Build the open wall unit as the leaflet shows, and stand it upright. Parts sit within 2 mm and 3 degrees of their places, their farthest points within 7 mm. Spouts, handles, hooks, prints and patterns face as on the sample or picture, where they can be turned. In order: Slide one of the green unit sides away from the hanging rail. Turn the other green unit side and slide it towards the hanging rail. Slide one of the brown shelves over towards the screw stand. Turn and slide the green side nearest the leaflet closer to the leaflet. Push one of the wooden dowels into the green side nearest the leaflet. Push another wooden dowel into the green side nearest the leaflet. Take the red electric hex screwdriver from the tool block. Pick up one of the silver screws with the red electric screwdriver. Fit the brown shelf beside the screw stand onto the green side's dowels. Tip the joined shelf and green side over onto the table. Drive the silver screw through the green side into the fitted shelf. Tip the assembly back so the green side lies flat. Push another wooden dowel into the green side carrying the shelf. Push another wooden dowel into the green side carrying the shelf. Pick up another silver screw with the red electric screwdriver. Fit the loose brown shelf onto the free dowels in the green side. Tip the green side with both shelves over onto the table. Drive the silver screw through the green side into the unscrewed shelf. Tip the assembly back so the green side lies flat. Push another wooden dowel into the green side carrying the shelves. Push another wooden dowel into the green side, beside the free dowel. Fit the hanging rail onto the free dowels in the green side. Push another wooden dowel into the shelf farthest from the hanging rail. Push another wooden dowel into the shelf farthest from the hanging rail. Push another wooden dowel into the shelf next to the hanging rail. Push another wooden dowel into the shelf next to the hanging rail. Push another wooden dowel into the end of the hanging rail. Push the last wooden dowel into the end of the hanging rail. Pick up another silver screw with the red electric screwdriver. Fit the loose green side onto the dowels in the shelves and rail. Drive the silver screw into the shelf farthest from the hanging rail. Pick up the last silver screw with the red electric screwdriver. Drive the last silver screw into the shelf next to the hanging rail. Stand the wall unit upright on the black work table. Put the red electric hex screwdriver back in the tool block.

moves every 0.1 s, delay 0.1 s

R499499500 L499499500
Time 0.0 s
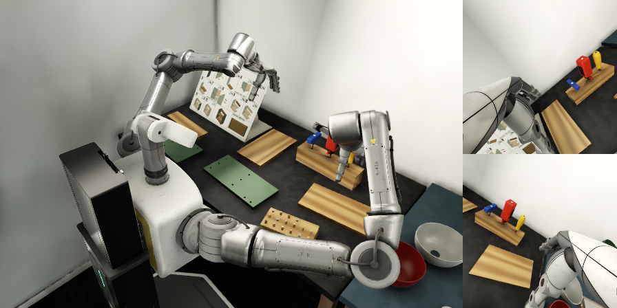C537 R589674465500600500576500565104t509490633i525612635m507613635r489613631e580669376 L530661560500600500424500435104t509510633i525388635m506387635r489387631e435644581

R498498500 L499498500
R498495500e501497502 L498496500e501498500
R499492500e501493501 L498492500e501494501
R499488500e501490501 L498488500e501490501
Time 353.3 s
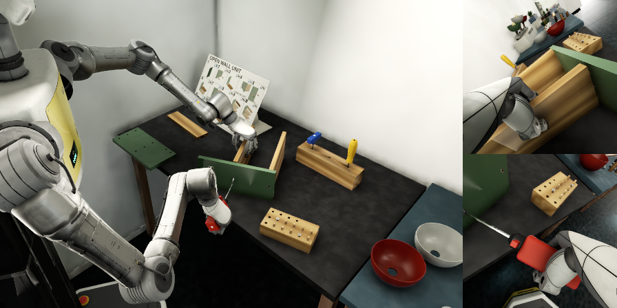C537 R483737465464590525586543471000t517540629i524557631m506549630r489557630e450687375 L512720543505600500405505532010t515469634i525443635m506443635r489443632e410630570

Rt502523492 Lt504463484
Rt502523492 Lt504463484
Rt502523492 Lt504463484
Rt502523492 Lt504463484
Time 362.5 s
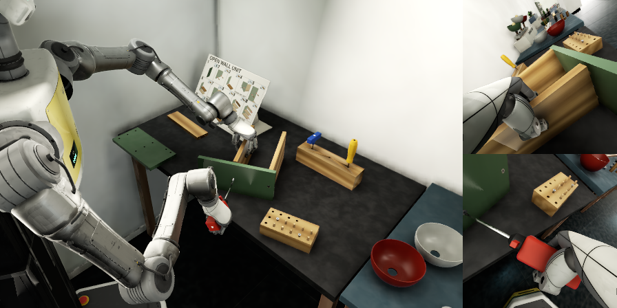C537 R483737465464590525586543472000t517540629i524557631m506549630r489557630e450687375 L512720543505600500405505532010t515469634i525443635m506443635r489443632e410630570

Rt502523492 Lt504463484
Rt502523492 Lt504463484
Rt502523492 Lt504463484
Rt502523492 Lt504463484
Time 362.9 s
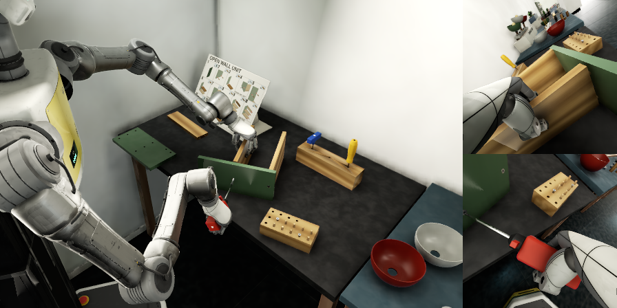C537 R483737465464590525586543472000t517540629i524557631m506549630r489557630e450687375 L512720543505600500405505532010t515469634i525443635m506443635r489443632e410630570

Rt502523492 Lt504463484
Rt502523492 Lt504463484
Rt502523492 Lt504463484
Rt502523492 Lt504463484
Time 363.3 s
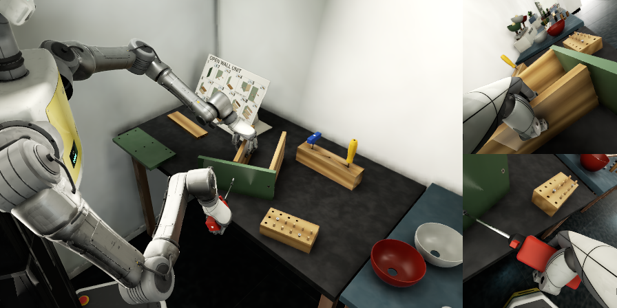C537 R483737465464590525586543472000t517540629i524557631m506549630r489557630e450687375 L512720543505600500405505532010t515469634i525443635m506443635r489443632e410630570

Rt502523492 Lt504463484
Rt502523492 Lt504463484
Rt502523492 Lt504463484
Rt502523492 Lt504463484
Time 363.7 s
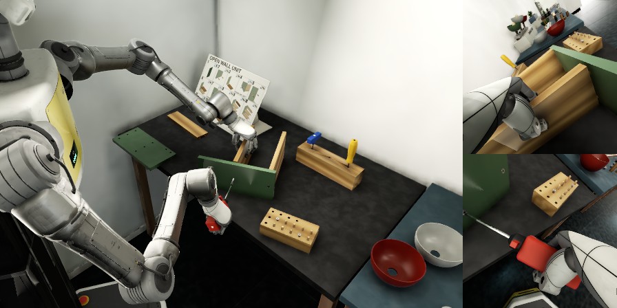C537 R483737465464590525586543472000t517540629i524557631m506549630r489557630e450687375 L512720543505600500405505532010t515469634i525443635m506443635r489443632e410630570

Rt502523492 Lt504463484
Rt502523492 Lt504463484
Rt502523492 Lt504463484
Rt502523492 Lt504463484
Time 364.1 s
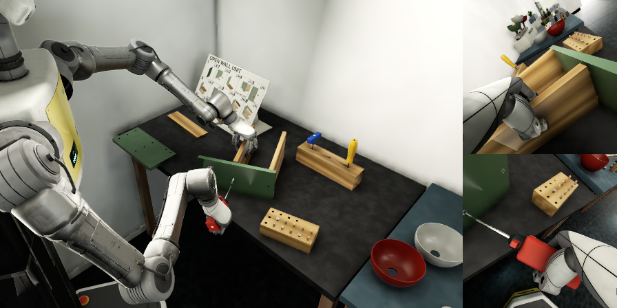C537 R483737465464590525586543472000t517540629i524557631m506549630r489557630e450687375 L512720543505600500405505532010t515469634i525443635m506443635r489443632e410630570

R501496506t502523492 Lt504463484
R501496507t502523492 Lt504463484
R501497507498500500500t502523492 Lt504463484
R501497506t502523492 Lt504463484
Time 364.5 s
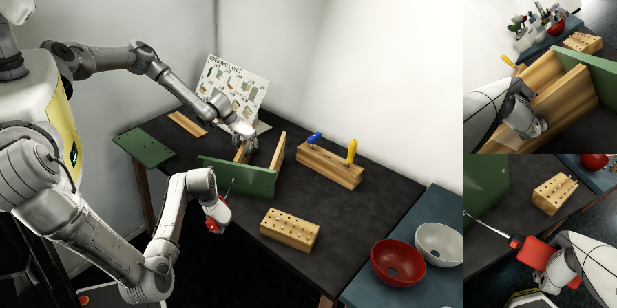C537 R483737465464590525586543472000t517540629i524557631m506549630r489557630e450687375 L512720543505600500405505532010t515469634i525443635m506443635r489443632e410630570

Rt502523491 Lt504463484
R501496506t502523492 Lt504463484
Rt502523492 Lt504463484
Rt501523492 Lt504463484
